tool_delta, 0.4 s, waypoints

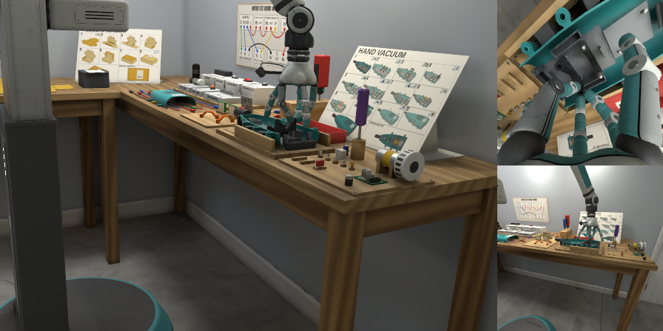R 134 246 1372, 0 100 -3, 85 1 52, 8, tips 0 -12 146, 89 -29 145, 8 10 146, -6 9 146, -89 -29 145. Base. Camera 1179, 1 27 96, 100 -4 0

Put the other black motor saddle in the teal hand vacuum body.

R500500511500500500492t500507497i500500500m495493495r504498498l499500500
